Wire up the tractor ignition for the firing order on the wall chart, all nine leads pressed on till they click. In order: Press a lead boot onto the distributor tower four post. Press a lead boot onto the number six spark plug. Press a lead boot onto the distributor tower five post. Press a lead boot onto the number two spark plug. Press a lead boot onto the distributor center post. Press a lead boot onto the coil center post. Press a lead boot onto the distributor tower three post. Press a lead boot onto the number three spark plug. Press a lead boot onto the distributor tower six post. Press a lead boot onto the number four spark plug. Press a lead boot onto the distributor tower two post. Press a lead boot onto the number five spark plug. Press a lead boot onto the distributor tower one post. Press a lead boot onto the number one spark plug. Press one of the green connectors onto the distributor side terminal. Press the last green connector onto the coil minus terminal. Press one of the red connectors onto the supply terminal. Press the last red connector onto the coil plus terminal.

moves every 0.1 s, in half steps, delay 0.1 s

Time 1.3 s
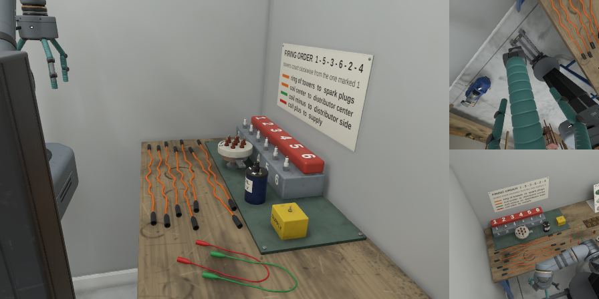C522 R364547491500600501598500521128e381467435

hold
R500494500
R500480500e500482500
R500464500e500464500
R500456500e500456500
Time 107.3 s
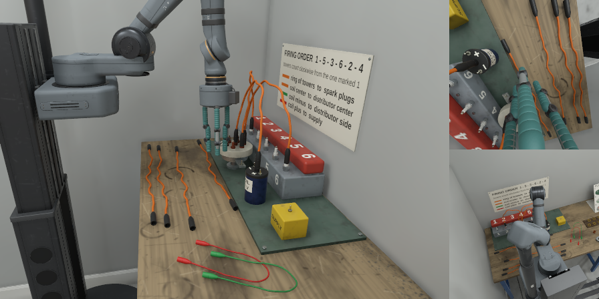C522 R497591477504599488417496444044e481461485

R477500497493508511500
R468500504496508515500
R459500511498508516500e506504501
R454500516500510518500e504504500
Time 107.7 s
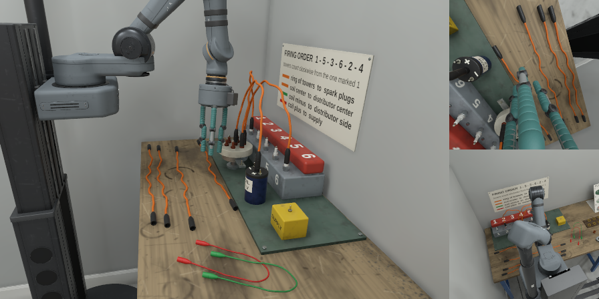C522 R492591477494598483415486450044e482461487

R442500519503510522500e500506500
R433502530505510524500e500510502
R424502540507512525500e502514504
R417502546512514529500e506518503
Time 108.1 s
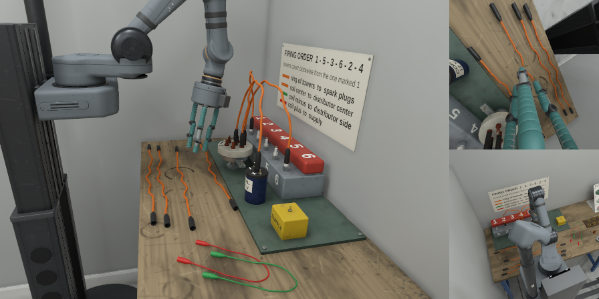C522 R479591482478596486414474455044e482463488

R412502553514516535500e510524503
R407502560517516536500e511532505
R404500568521520538500e517538504
R405498576523524537500e519546506
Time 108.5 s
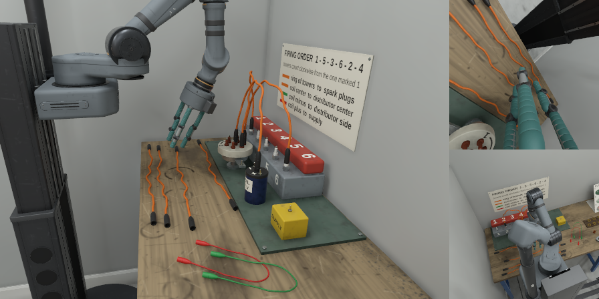C522 R460592494455589498418457461044e483467490

R414496585525526537500e519554508
R427496592526528535500
R441500596526532531500
R457506596527534525500
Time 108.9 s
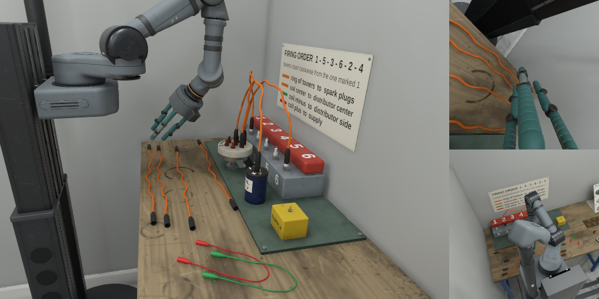C522 R442591513435573522425443468044e487477494

R473510592526536517500
R488516586524538511500
R502524578521538505500
R515532569518536502500
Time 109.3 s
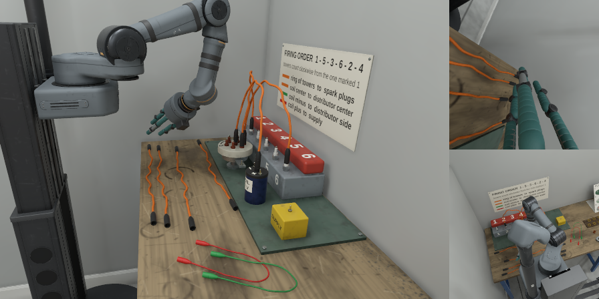C522 R437594532436559550425439476044e490491499

R525536559516534496500
R532540548513534492500
R535542536511532489500
R535542524506528487500e447540480
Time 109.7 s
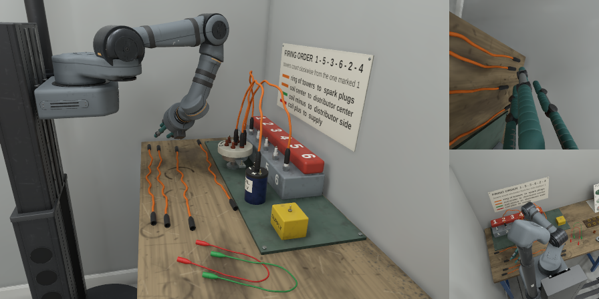C522 R442602544452554570419443488044e489504502

R536542518504526485500
R531536508504524485500
R531536504500520486500
R531532502499516488500
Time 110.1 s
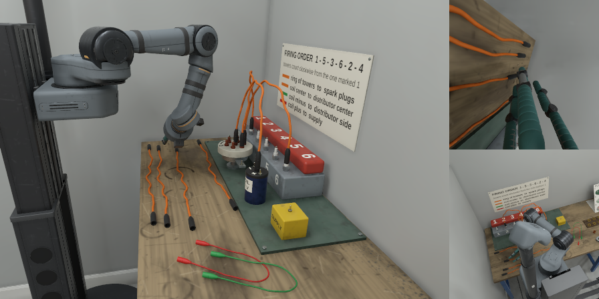C522 R449611548472555579412452502044e482512499

R524526499499512490500
R518520496499510492500
R512514497499508494500
R508508499
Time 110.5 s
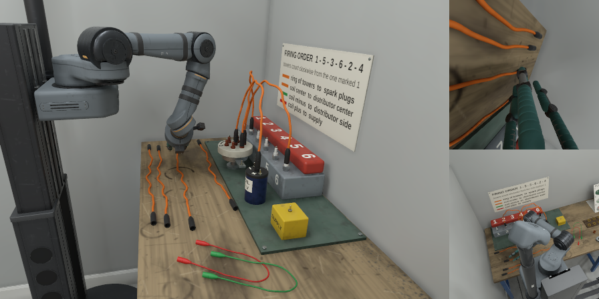C522 R454616548482557580410458510044e480517499

R502504500500502498500
hold
hold
hold
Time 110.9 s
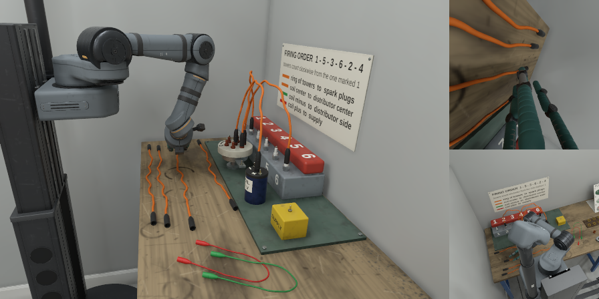C522 R455617547484557581409459511044e479518499

R498504516500500500490
R494510533
R489516542
R489520542498500500500
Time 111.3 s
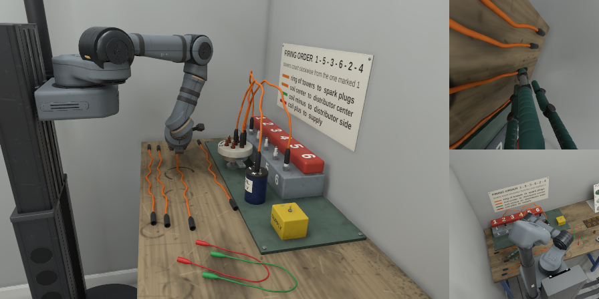C522 R454618552484557581409459511034e477519503

R493522539
R494524535
R495522525
R496516517500500500500
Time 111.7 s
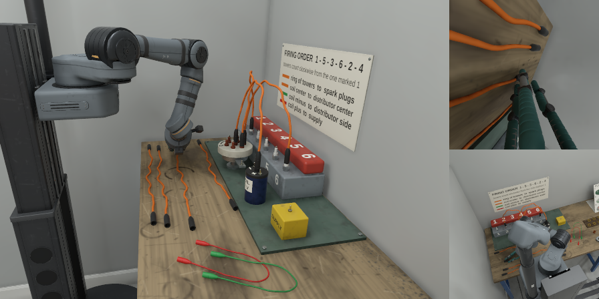C522 R452623560484557580409459511034e473523512

R497508508
hold
hold
R498504502500498500490
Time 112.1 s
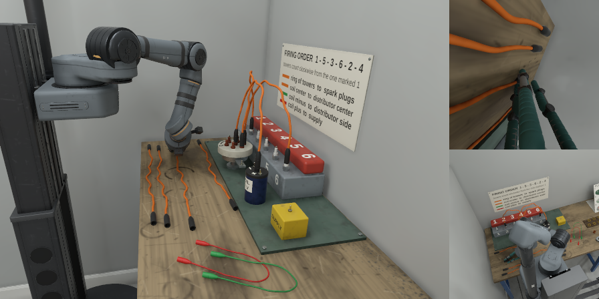C522 R452624561484557580409459511033e472525514

R498504502500498500490
R499504504500500500490
R499502504500500500481
R500498500
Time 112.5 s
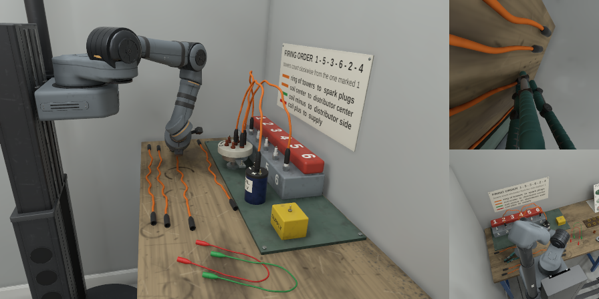C522 R451625562484557580409459511023e472525514

Re499496494
hold
hold
hold
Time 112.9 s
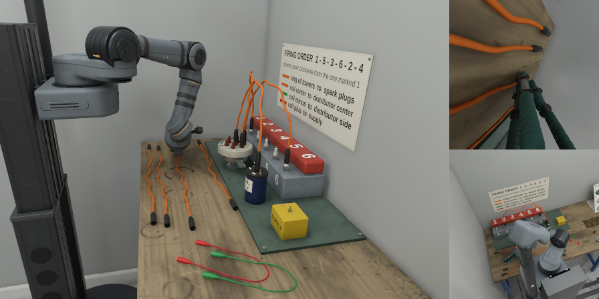C522 R451624562483557580409459510021e472525514

hold
hold
hold
R500480500
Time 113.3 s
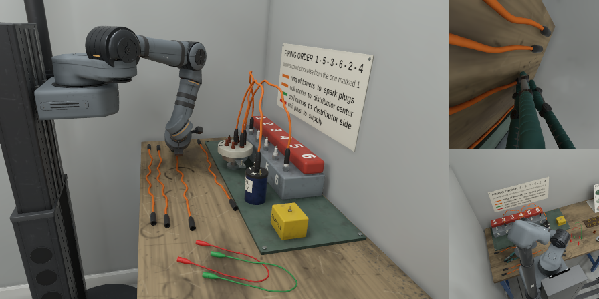C522 R451624562484557580409459510020e472525514

R504456500498500500500
R515434492491492495500
R529422488485486490500
R542422483478482489500
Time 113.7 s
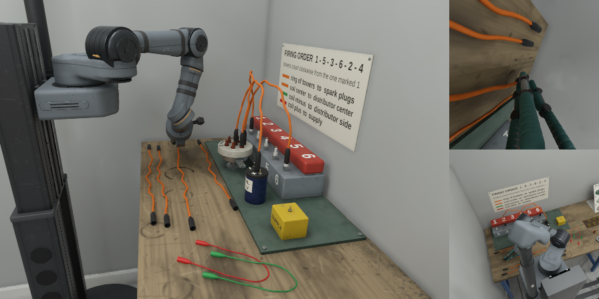C522 R454614561483561577408462509020e473515513

R550430480474480489500
R552442481471480492500
R550452484467482492500
R545460486467484492500
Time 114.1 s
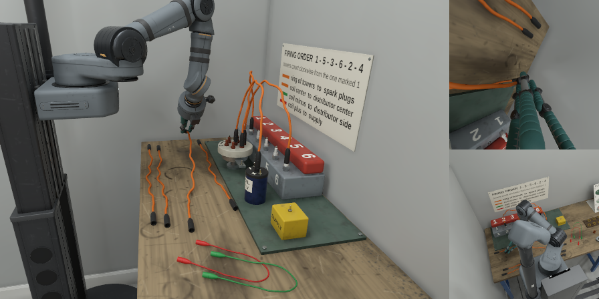C522 R464600557478576561405470502020e478487509

R543466487467484490500
R541472489465486490500
R539474491464488488500
R537478491466490486500
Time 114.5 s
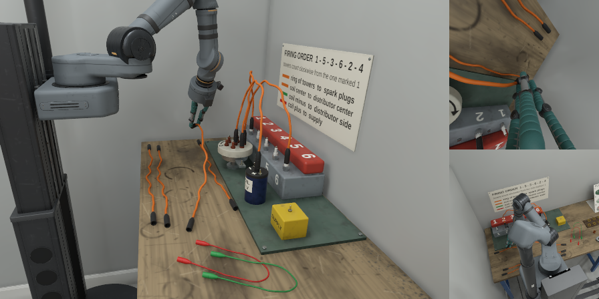C522 R472592554478590539403476499020e477471512

R535482490468490484500
R535484490468492482500
R535484488467494480500
R535486488467496478500
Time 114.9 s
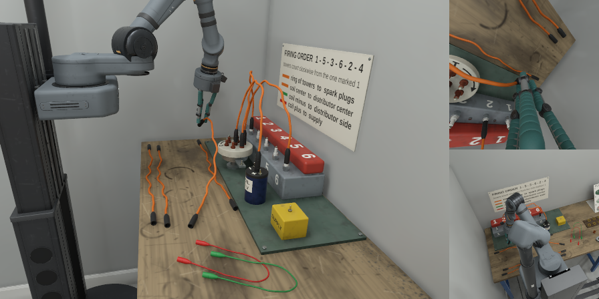C522 R480588551487598516401487496020e471464521

R536488485467496476500
R538490483467496474500
R540490483467498474500
R544492482469500474500
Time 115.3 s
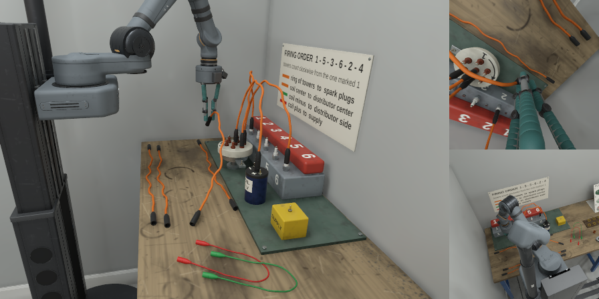C522 R487585548503600494400502495020e464462529

R548492480469502474500
R554492477469504476500
R559492475467504476500
R569494469467504478500
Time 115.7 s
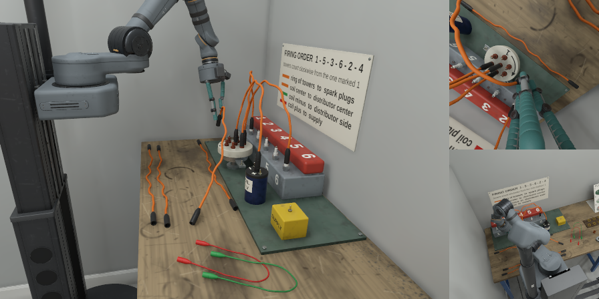C522 R497583544519594472402518495020e461465538

R574496465467506480500
R568500465472506485500
R555508473479504491500
R534516484487502494500
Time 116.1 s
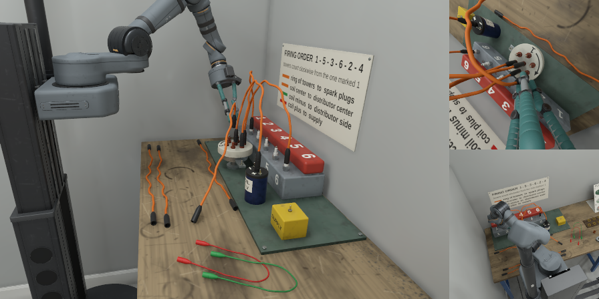C522 R511583537527584452404528494020e466474544

R513522492
R502516500
hold
R500502500
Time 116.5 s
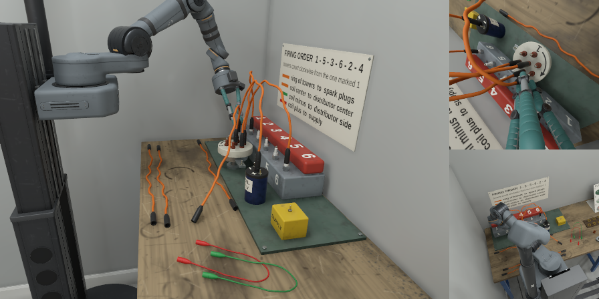C522 R514587535529581449405530494020e469480547

hold
hold
hold
hold
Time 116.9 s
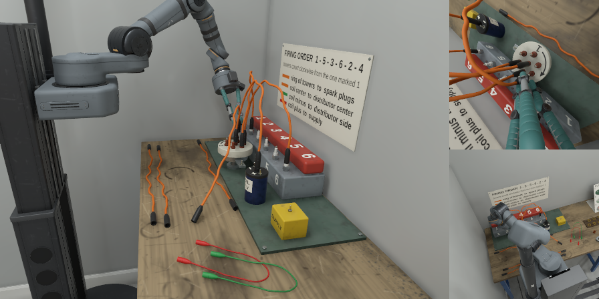C522 R514587535529581449405530494020e470480547

R498504500
R498512500
R498518500
R500520500
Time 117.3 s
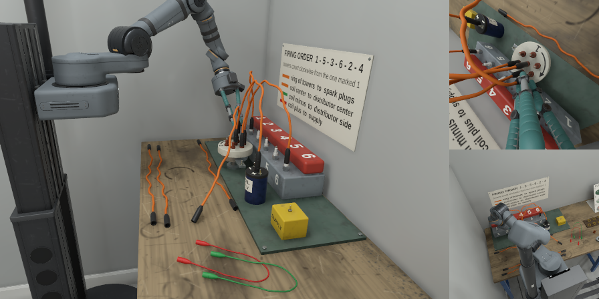C522 R514588535529581449405530494020e470480547

R500516500
R500508498
R500504498
R500502500
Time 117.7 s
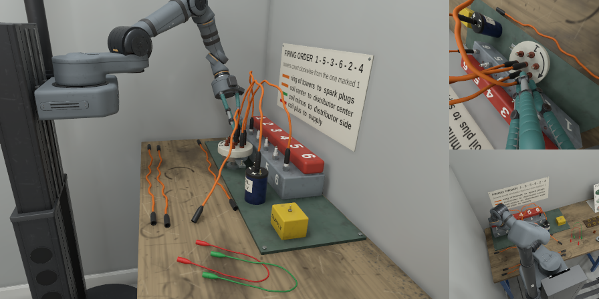C522 R514591535529581449405530494020e471483548

R500506502
R500508502
hold
R500502500
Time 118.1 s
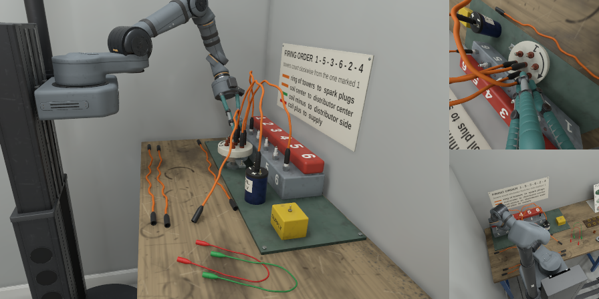C522 R514592535528581449405530494020e471484548

hold
hold
hold
R500506500
R500512500
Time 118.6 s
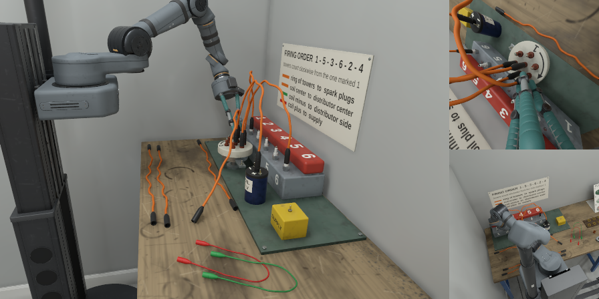C522 R514592535529581449405530494020e471484548

R502518498
R501520496
R503520494
R503524494
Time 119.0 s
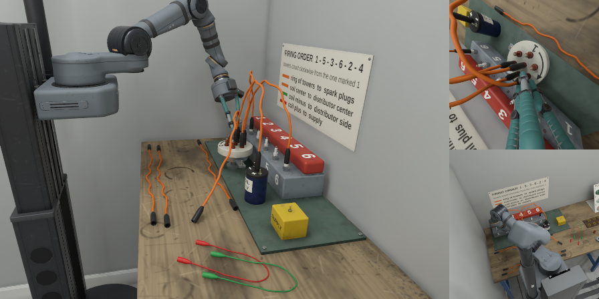C522 R514594535529581449405530493020e471485549

R503528496
R504528498
R503526496
R501526494
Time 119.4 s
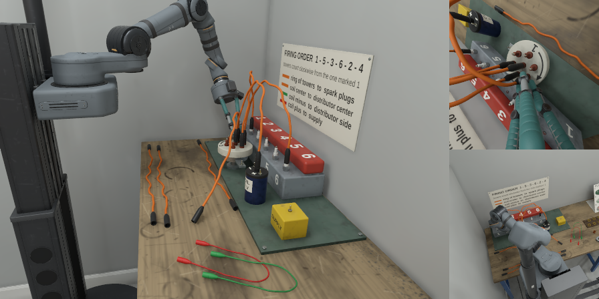C522 R514596535530580448405531493020e472487550

R503524492
hold
R501518496
R500512500
R498506500
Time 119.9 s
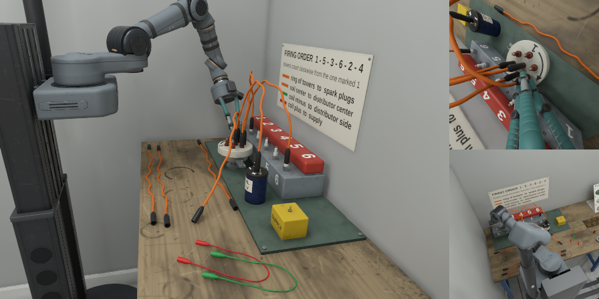C522 R514596535530580448405531493020e472487550

R498502502
R498500502
hold
hold
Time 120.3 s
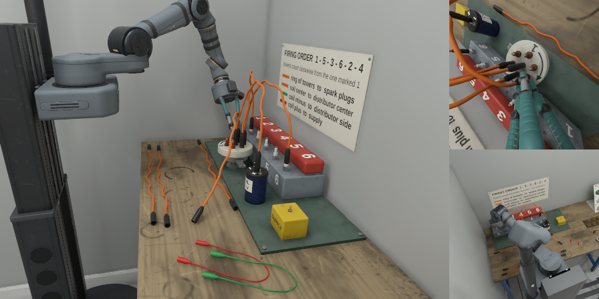C522 R514596535529581449405530494020e472486549

R498500502500500500510
R498500502500500500509
hold
hold
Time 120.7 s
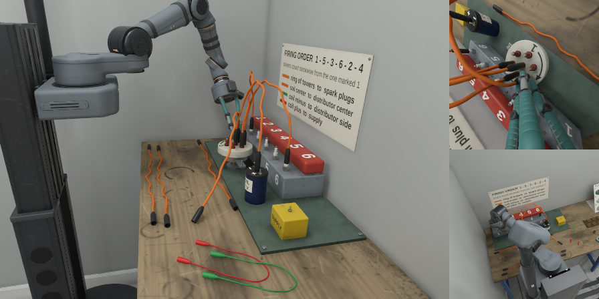C522 R514596535529581449405530493028e472486549

hold
hold
R497490506
R490472517
R467460528502494502500
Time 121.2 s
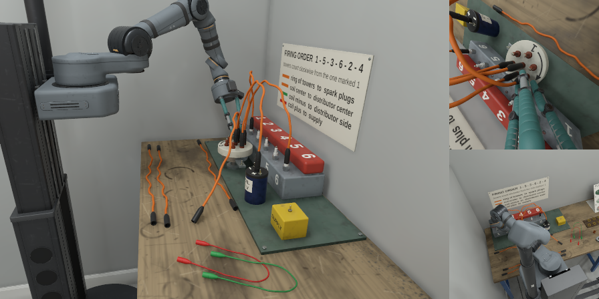C522 R514595536529581449405530494029e471486549

R437458530507482505500
R412460525511474509500
R400464520511470511500
R399470512510468515514
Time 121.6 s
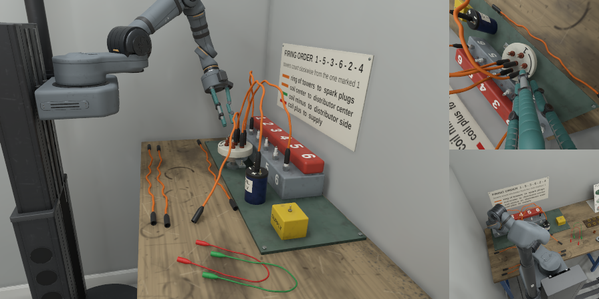C522 R502587542532584457405528484029e461474549

R403474502508466517500
R417476480506466517500
R434478456504466518500
R454482441502468516500
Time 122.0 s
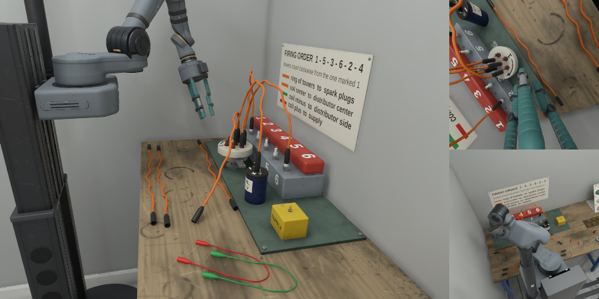C522 R482580542532590471410520462042e447460542

R473488443500472514500e498472432
R486492449500476514500e509482426
R491494445498474514500e514488414
R492492436498470514500e514490402
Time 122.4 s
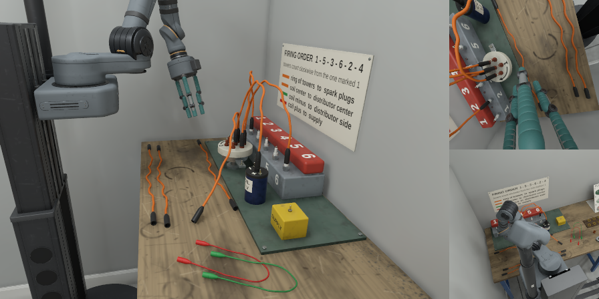C522 R475577532530593478418514445043e445453527

R493490428498466516500e513490396
R497492428496464517500e512492400
R501494429496464517500e511496406
R504494433496464515500e505494411
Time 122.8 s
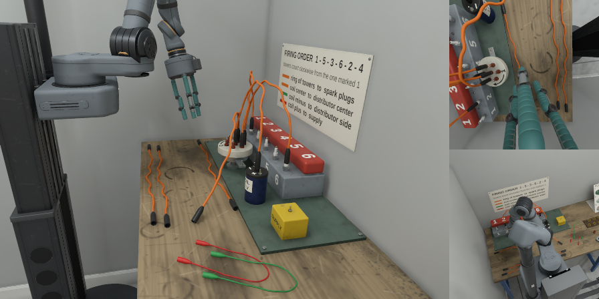C522 R473575518525595483432505427043e447451506

R504494433498464514500e504496417
R506494431498464514500e502494419
R507496429498464516500e503494423
R508496431500464516500e501496427
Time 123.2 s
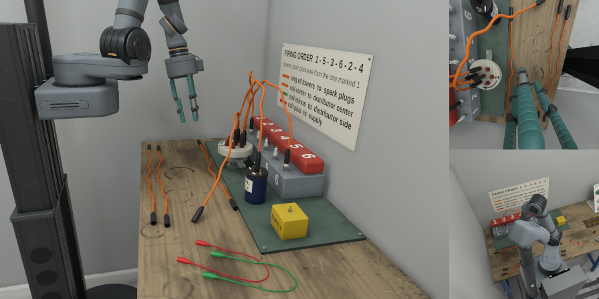C522 R474573502519597487457497410043e447449487

R508498431500464516500e502498431
R507500429500464516500e504500437
R509502424500464516500e507504443
R511504422500464516500e509508444
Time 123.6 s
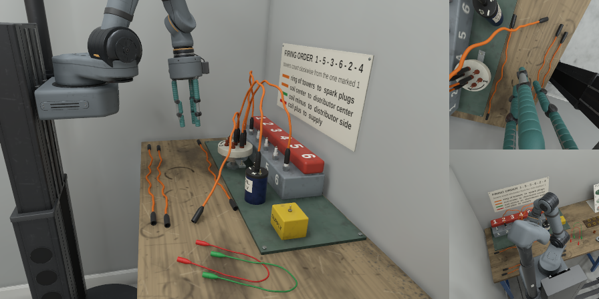C522 R476573487510599491483493402043e448449472

R512510420500462516500e513514446
R512516414498462516500e516518448
R513524410498462516500e528526452
R517534407498462514500e539530457
